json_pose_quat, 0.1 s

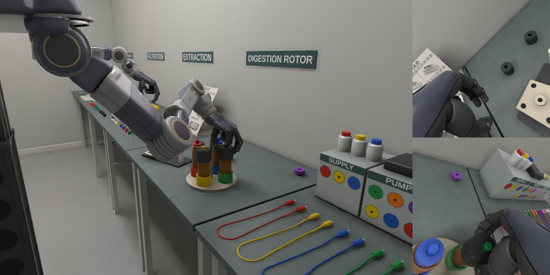R 562 -102 915, 2 -1 -100, 72 -69 2, 41, tips 2 18 122, 25 72 125, 7 76 124, -10 43 56, -22 42 51. L 452 380 1032, 0 0 -100, -99 15 0, 23, tips 15 -28 124, 24 -66 125, 6 -66 125, -10 -40 66, -22 -39 60. Base. Camera 26 -891 1245, 48 83 -29, 87 -50 -1
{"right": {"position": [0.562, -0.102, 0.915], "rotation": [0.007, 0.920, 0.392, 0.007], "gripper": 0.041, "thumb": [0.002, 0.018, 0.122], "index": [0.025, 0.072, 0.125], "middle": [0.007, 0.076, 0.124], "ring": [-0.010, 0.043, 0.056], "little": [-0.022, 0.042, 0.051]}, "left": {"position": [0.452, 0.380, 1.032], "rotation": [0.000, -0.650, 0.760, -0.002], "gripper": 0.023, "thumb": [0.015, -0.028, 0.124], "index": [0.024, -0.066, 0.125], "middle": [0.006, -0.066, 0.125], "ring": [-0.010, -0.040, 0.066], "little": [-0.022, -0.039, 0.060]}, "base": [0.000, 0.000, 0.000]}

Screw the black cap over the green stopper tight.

{"right": {"position": [0.560, -0.104, 0.913], "rotation": [0.002, 0.922, 0.387, 0.000], "gripper": 0.027, "thumb": [0.010, 0.041, 0.118], "index": [0.023, 0.063, 0.123], "middle": [0.006, 0.065, 0.122], "little": [-0.021, 0.042, 0.051]}, "left": {"position": [0.453, 0.379, 1.032], "index": [0.024, -0.065, 0.125], "little": [-0.021, -0.039, 0.060]}}
